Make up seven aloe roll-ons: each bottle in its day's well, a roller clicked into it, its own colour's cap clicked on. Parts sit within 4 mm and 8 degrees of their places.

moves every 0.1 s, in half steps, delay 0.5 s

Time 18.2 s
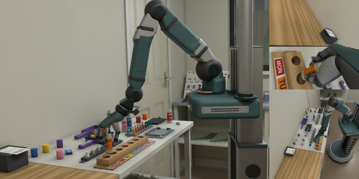C507 R468602618498600500402498481020t517528623i521563624m504565625e523466632

hold
hold
R502510499
R502522499501500502500
R500534500
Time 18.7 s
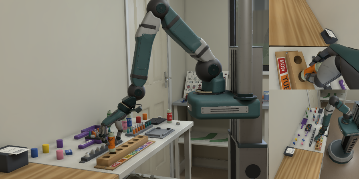C507 R471601618498600500402498481020t517529623i521563624m504566625e525464632

R501538502
R501530502
R500520500m501490496
R500510500
hold
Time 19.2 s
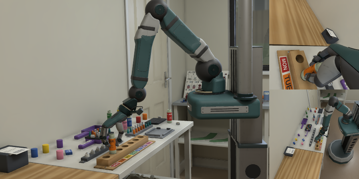C507 R472603618497600500402497480020t517529623i521563624m504566625e524466632

R500500500500500500500
R500500500
Rt500519494i500488496m500492497
R500502500t500507498i500496499m500497499
Rt500499500i500501500m500501500
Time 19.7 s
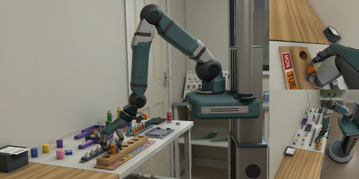C507 R472609618497600500402497480020t517529623i521563624m504565625e518471631

Rt500497500i499503500m500503500
Rt500496500i499505500m500505500
Rt499494500i500508500m500507500
Rt498495501i500506501m500504500
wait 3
Rt499499500
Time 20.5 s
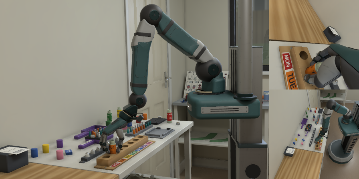C507 R472609618497600500402497480027t517525623i521566624m504569625e518471631

Rt498499500
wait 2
R501486502
R501466502
R500440500
R502424504t501500500
R505426524500506500500
R507440549500512500500
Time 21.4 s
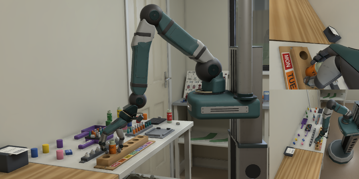C507 R472609618497600500402497480037t515521624i521573625m504573625e518471631

R514464581500522500500
R516484603500528500500
R521496615500530500500
R522502616500532500500
R524502618501532502500
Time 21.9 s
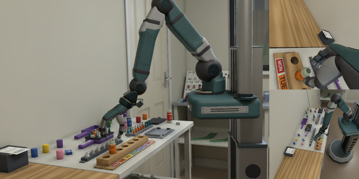C507 R472595620497600500402497482037t515520624i521573625m504573625e530460634

R526502621503532501500
R528502622503534501500
R530502622501534502500
R531502619503534501500
R534502620502534499500
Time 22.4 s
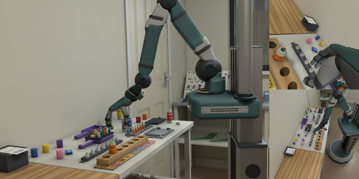C507 R477590644497600500400497505037t515520624i521573625m504573625e537455645

R538500619503534501500
R540500620503534501500
R541502617503532501500
R542502619503532501500
R546502617503532501500
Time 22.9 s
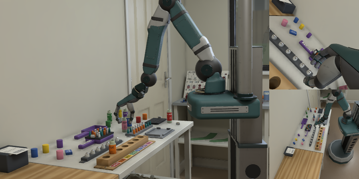C507 R485590675496600501407495537037t515520624i521573625m504573625e540455657

R549502614503530501500
R551502613502530499500
R552502613502528499500
R554502612502528499500
R556502611503528501500
